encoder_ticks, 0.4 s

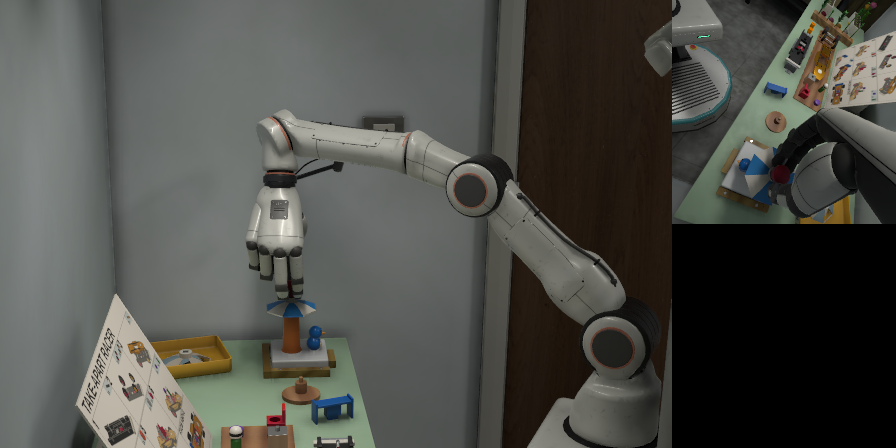R joints 2 42 46 -27 123 -156, 699 1 931, 12 -31 -94, -37 87 -33, 24, tips 21 44 177, 34 88 179, 9 89 179, -14 57 94, -30 56 84. Torso joints 345. Camera -198 1708 1581, 41 -87 -26, -90 -43 1
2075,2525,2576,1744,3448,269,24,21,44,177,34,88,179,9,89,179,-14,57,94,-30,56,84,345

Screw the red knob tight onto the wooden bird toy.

2091,2473,2660,1864,3257,690,5,23,61,172,33,79,176,9,81,175,-14,57,87,-29,57,78,345
